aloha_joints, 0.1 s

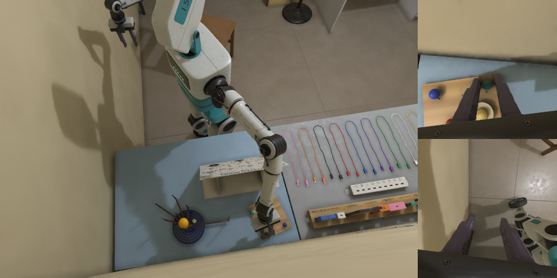R joints 85 110 -65 128 -76 104 -41, 240 -460 301, 0 0 -100, -87 49 0, 52. L joints 31 100 -94 72 -81 21 -121, 165 807 25, 7 38 -92, 98 -18 0, 30. Torso joints 399. Base. Camera 393 752 1395, -18 -37 -91, -85 53 -5
[0.549, 1.743, -1.643, 1.254, -1.414, 0.368, -2.109, 0.24, 1.484, 1.924, -1.142, 2.226, -1.329, 1.824, -0.719, 0.40, 0.399, 0.000, 0.000, 0.000]

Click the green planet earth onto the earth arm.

[0.550, 1.743, -1.645, 1.251, -1.409, 0.368, -2.114, 0.24, 1.484, 1.924, -1.142, 2.227, -1.329, 1.824, -0.719, 0.40, 0.399, 0.000, 0.000, 0.000]
